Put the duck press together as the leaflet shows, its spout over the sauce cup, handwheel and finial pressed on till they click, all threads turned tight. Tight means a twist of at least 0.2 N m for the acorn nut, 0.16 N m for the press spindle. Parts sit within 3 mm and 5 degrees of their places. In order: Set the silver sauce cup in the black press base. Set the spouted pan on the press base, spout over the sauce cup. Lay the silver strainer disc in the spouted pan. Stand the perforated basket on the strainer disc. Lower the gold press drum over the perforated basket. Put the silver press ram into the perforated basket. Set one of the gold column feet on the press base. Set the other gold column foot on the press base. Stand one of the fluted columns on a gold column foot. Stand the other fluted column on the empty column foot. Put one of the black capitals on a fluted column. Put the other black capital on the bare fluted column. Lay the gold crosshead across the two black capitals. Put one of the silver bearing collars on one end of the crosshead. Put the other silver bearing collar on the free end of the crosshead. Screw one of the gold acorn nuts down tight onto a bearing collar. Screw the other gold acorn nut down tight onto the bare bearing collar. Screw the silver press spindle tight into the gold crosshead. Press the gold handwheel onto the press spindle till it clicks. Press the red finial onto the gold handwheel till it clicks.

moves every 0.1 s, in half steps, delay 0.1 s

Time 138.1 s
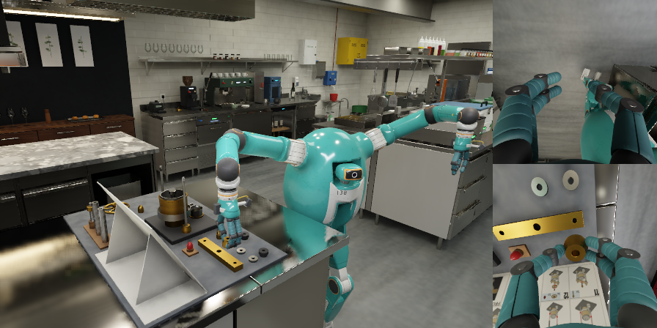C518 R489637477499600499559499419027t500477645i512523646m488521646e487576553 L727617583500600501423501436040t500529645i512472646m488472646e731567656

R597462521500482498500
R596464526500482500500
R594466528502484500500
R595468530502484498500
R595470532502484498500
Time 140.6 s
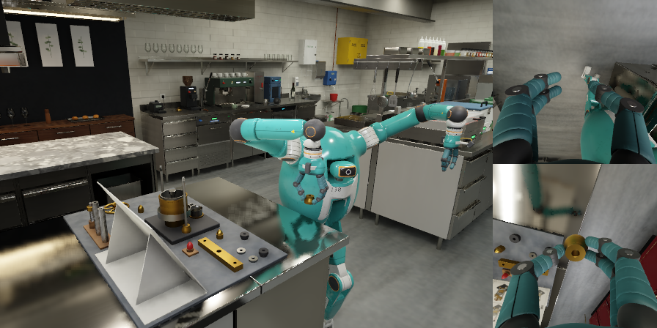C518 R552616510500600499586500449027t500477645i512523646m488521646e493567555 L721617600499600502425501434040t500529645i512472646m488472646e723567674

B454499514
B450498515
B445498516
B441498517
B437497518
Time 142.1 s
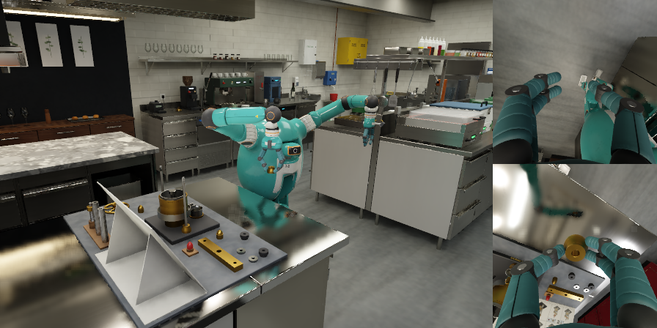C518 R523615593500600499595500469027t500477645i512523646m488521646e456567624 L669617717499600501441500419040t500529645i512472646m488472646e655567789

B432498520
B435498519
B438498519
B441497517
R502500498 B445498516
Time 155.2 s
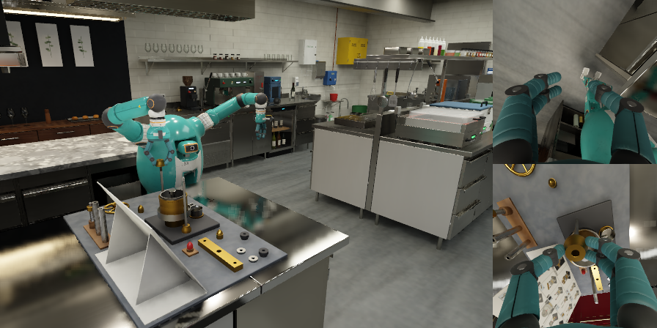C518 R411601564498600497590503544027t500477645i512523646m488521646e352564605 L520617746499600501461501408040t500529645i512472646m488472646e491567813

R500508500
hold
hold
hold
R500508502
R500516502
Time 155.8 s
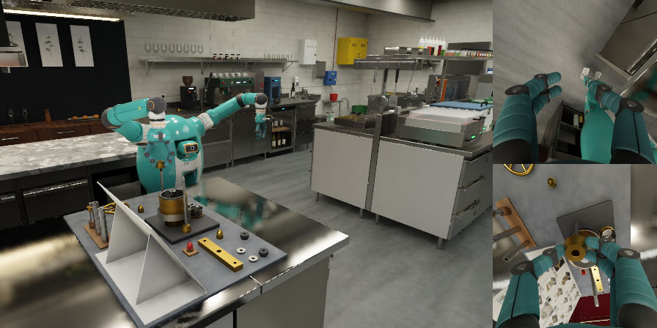C518 R411602564499600497590502544027t500477645i512523646m488521646e352565605 L520617746499600501461501408040t500529645i512472646m488472646e491567813

R500518502
R500514500
R500512500
R500510500
R500506500
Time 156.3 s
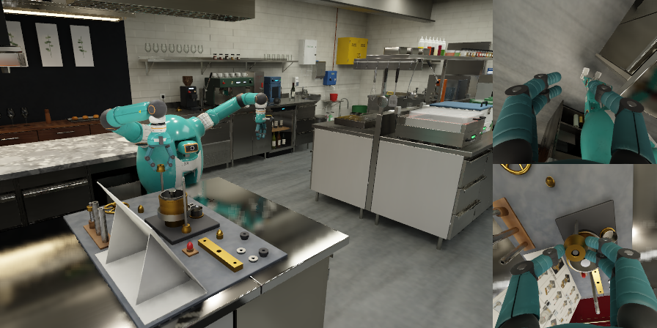C518 R411607565498600497590503544027t500477645i512523646m488521646e351566604 L520617746499600501461501408040t500529645i512472646m488472646e491567813

hold
hold
R498514502486500493500
R497530505472500486500
R495534505467498483500
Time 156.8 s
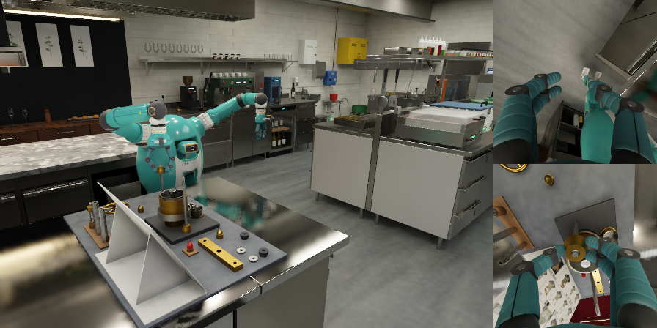C518 R411610565502600490590503544027t500477645i512523646m488521646e344568605 L521617746499600501461501408040t500529645i512472646m488472646e491567813

R497534505465498483500
R497534507465500483500t500516494i500486496
R497536507470500484500
R499546504481498490500
R499562504
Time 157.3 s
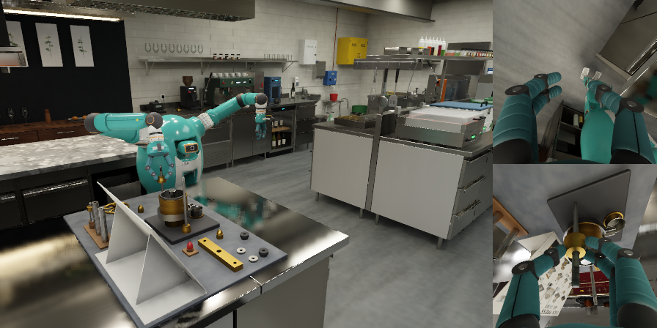C518 R411620565516591461590502543023t500480645i512523646m488517645e329572607 L520617746499600501461501408040t500529645i512472646m488472646e491567813

R500578502i500485496m500493498
R500588502e505510493
R501592504e509508494
R499590504
R499578504
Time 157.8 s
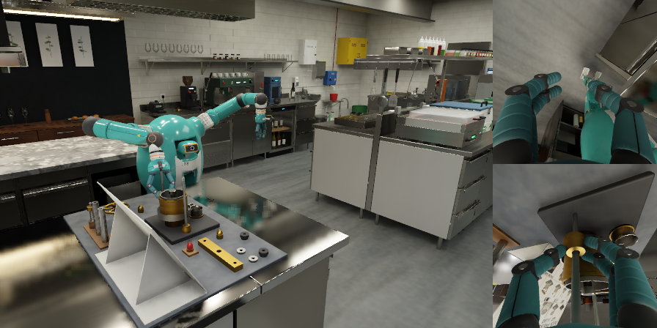C518 R411641565517590460590502544023t500479645i512521646m488517645e330575606 L520617746499600501461501408040t500529645i512472646m488472646e491567813

R499564504
R501542504
R499528504
R499518504
R501514504
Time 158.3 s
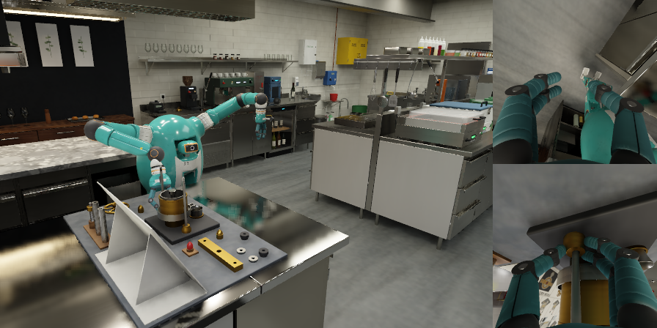C518 R411654565517590460590502544023t500479645i512521646m488517645e332578604 L520617746499600501461501408040t500529645i512472646m488472646e491567813

R500510502
R498506502
R498506502
hold
hold
hold
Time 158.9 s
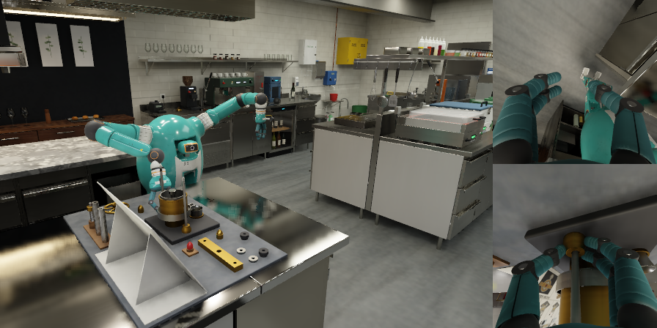C518 R411655565518590460590502544023t500479645i512521646m488516645e332578604 L520617746499600501461501408040t500529645i512472646m488472646e491567813

Rt500509497i500493498m500497499
Rt500501500i500499500m500499500
Rt500499500i500501500m500502500
Rt500498500i500503500m500503500
Rt500497499i500504500m500505500
Rt500493499i500508500m500512500
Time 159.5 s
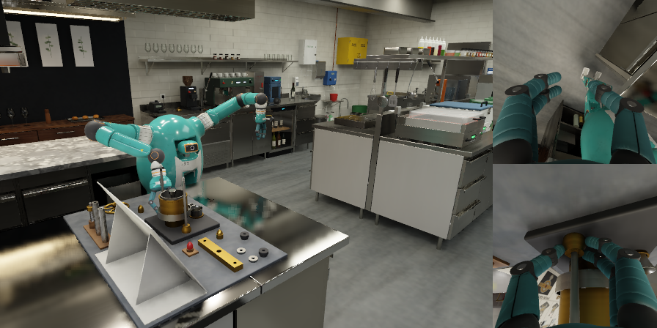C518 R411656565517590460590503544030t500475645i512525646m488520645e333578604 L520617746499600501461501408040t500529645i512472646m488472646e491567813

Rt500490500m500514501
Rt500494501i500507501m500511501
Ri500506501m500505501
Ri500505501
Ri500505501
hold
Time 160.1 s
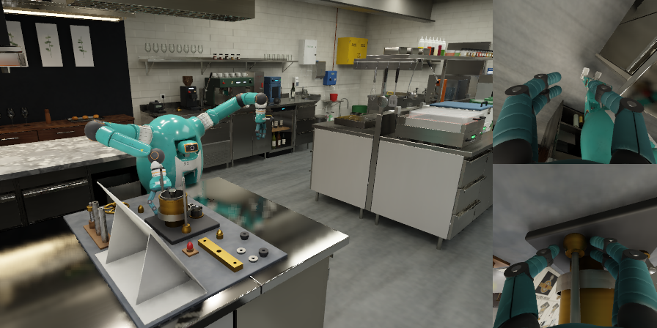C518 R411655565517590460590503544047t500468646i512532646m488532647e333578604 L520617746499600501461501408040t500529645i512472646m488472646e491567813

hold
R497484507t500506500i500496500m500495500
R493466516500502500500i500495500
R492446528502506500500m500495500
R490434537504512501500t500501500i500499500m500499500
R481428541509524504500t500505498i500497499m500496499
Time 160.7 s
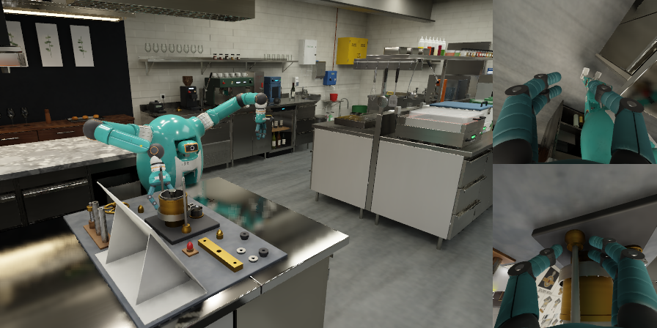C518 R409647570516591461591502541037t500473646i512528647m488527647e329576606 L520617746499600501461501408040t500529645i512472646m488472646e491567813

R469432538513536505500t500501500i500498500m500499500
R452438513515540505500m500499500
R435446484517538502500t500498501
R427458459515534501500i500499500
R428466444512528499500
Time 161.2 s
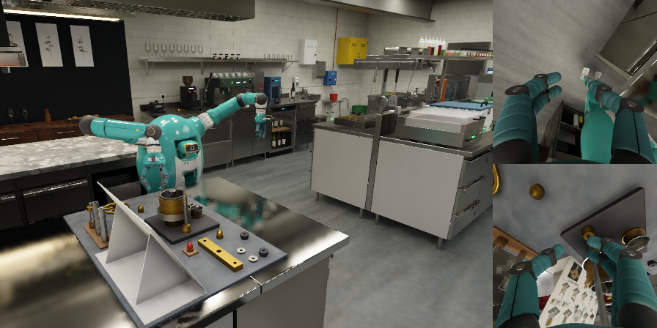C518 R396630573502595470599501511035t500474646i512526647m488526646e322574610 L520617746499600501461501408040t500529645i512472646m488472646e491567813

R431472438510524500500
R432476433508522500500
R433480431506520501500
R433482429506520501500
R434484427506518501500
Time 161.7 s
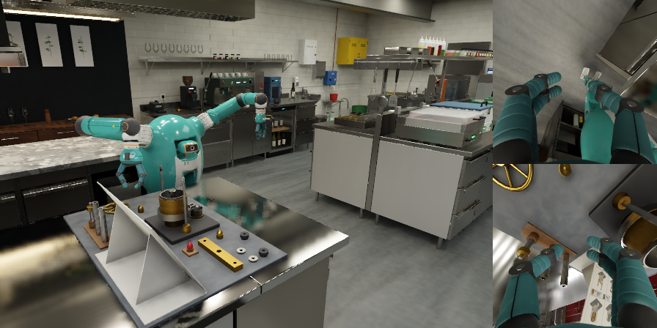C518 R377623556498598479599500489035t500474646i512526647m488526646e319575611 L520617746499600501461501408040t500529645i512472646m488472646e491567813

R436486426506516499500
R437490428506516499500
R439492430504516499500e534494488
R449496438504516499500
R462500449502514500500
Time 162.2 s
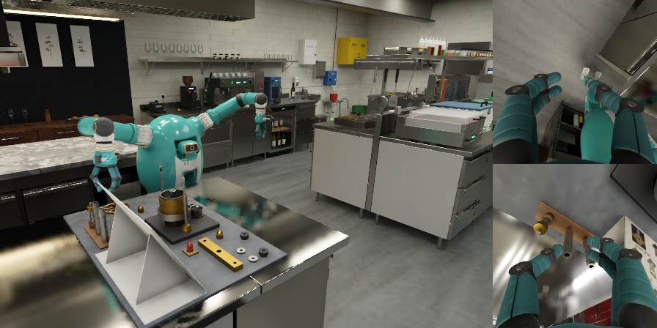C518 R360620537497599486597499474035t500474646i512526647m488526646e326574608 L520617746499600501461501408040t500529645i512472646m488472646e491567813

R475514469502510500500
R488518484500506500500
R497512495500504500500
hold
hold
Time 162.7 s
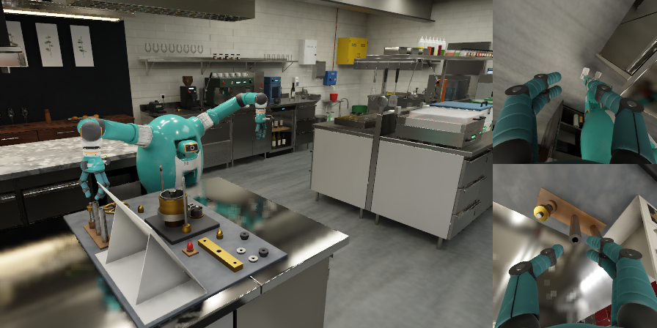C518 R356623531496599488594499467035t500474646i512526647m488526646e330575606 L520617746499600501461501408040t500529645i512472646m488472646e491567813

R500516502
R500532502
R498548500
R498558500
R498558502
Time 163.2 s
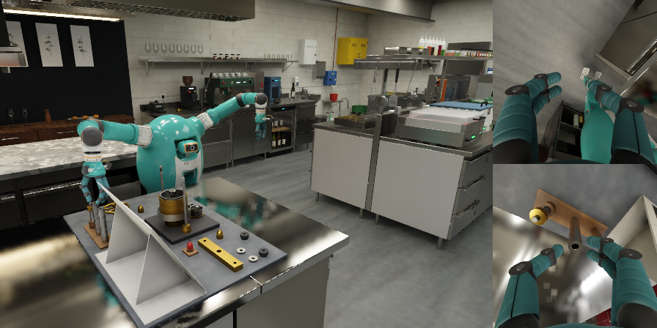C518 R356631531496599488594500467035t500474646i512526647m488526646e328578606 L520617746499600501461501408040t500529645i512472646m488472646e491567813

R500554502
R500542500
R500530500
R500516500
hold
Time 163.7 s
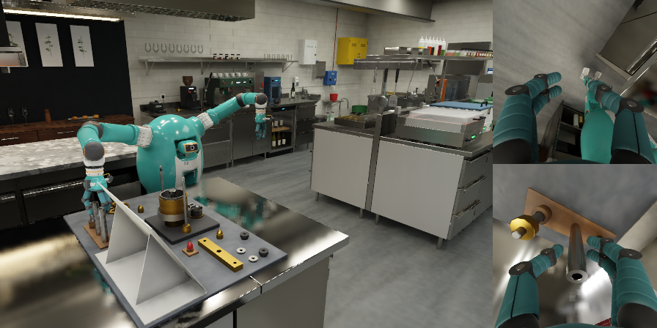C518 R356642531496599488594500467035t500474646i512526647m488526646e327580606 L520617746499600501461501408040t500529645i512472646m488472646e491567813

hold
Rt500505500i500496500m500496500
Rt500506500i500495500
Ri500495500m500495500
Rt500506500i500495500m500495500
Rt500506500i500495500m500496500
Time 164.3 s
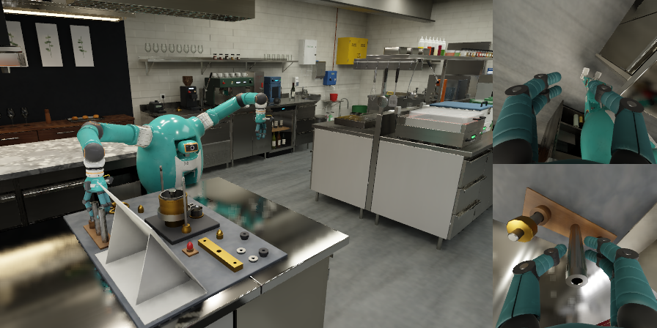C518 R356642531496599488594499467024t500480646i512521647m488521646e327580606 L520617746499600501461501408040t500529645i512472646m488472646e491567813

Rt500506500i500495500m500495500
Rt500506500i500495500m500495500
Rt500501500i500495500
Ri500498500m500501500
Rt500509496i500495498m500494498
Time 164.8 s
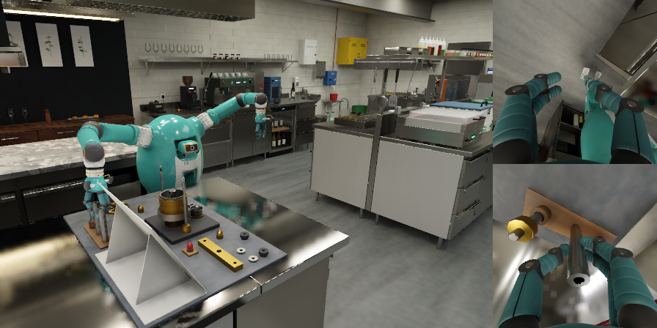C518 R356642531496599488594499467015t500484646i512515647m488517647e327580606 L520617746499600501461501408040t500529645i512472646m488472646e491567813

Rt500518492i500490496m500489496
Rt500518492i500489495m500488495
Rt500515494m500489496
Rt500514494m500488496
Rm500489496
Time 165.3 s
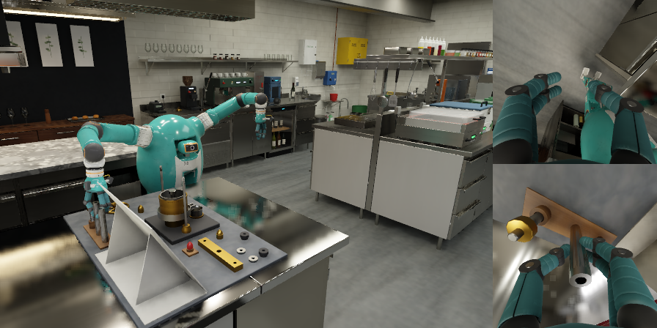C518 R356643531496599488594499467011t500487645i512515646m488516646e327580606 L520617746499600501461501408040t500529645i512472646m488472646e491567813

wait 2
R500486500
R500470500
R502448500
R504430501500498500500e507480503
R518416506500492500500t500516492i500487495m500487495e511474504
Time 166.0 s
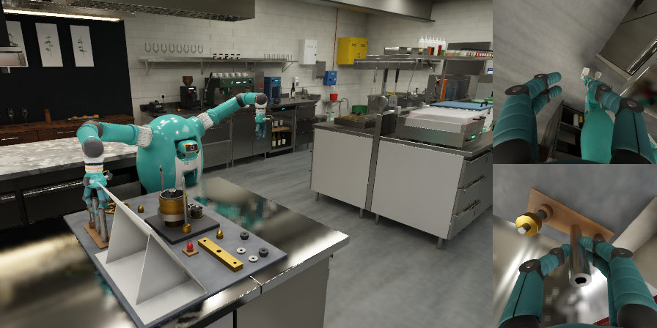C518 R356634531497599488595499467011t500487645i512515646m488516646e328577606 L520617746499600501461501408040t500529645i512472646m488472646e491567813

R534410513502488500500t500518491i500485494m500485494
R546410521502486500500t500520490i500484493m500484493
R555416525502486502500
R562420529502484502500m500484494
R564424531502486500500
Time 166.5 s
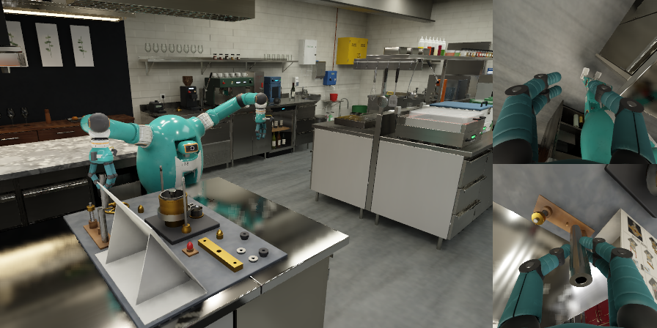C518 R367611536498599489598500479010t500487645i512515646m488516646e334571606 L520617746499600501461501408040t500529645i512472646m488472646e491567813

R565426535502486500500
R568430538502484500500
R568432540502484500500e544466504
R569436542502484500500
R572440545502484502500
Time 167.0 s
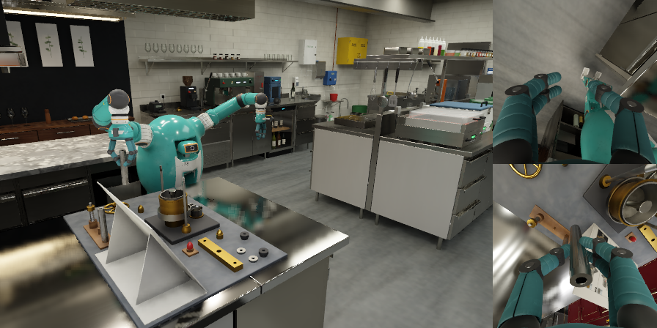C518 R385592546500599490600499493010t500487645i512515646m488516646e345563607 L520617746499600501461501408040t500529645i512472646m488472646e491568813

R574446549504482501500
R573452551504482499500
R571460552502482500500
R562474548502482500500
R550492542502482500500e520486506
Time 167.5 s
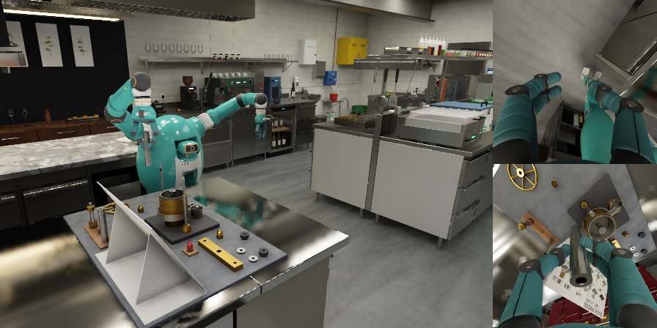C518 R404579560501600492599500510010t500487645i512515646m488516646e357557609 L520617746499600501461501408040t500529645i512472646m488472646e491567813

R530510526502486502500
R513518513502492500500
R505516505502496500500
hold
hold
